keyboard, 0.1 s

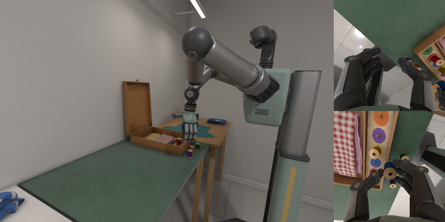R 180 300 1090, 0 100 0, 99 0 -16, 26, tips 0 -21 144, 23 16 145, 0 22 147, -23 16 145. L 119 275 832, -5 100 -1, -25 0 97, 40, tips 0 29 145, 23 -27 146, 0 -28 146, -23 -28 147. Base. Camera 437, 1 16 99, 100 -5 0

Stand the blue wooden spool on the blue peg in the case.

R> a11 f1 s2 e3 x14 thumb 0 -2 1 middle 0 1 1
